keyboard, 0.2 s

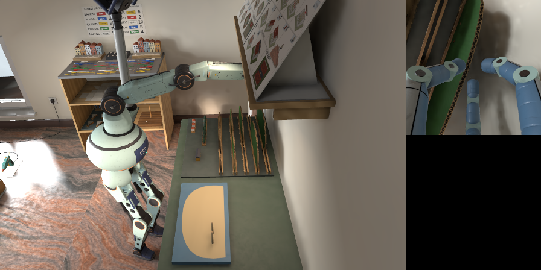R 280 872 1540, 25 90 36, 97 -22 -12, 25, tips 0 -20 147, 18 10 146, -18 10 146. Base. Camera 1909, -3 57 82, 100 6 0

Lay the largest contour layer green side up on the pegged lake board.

> d1 f13 s1 x1
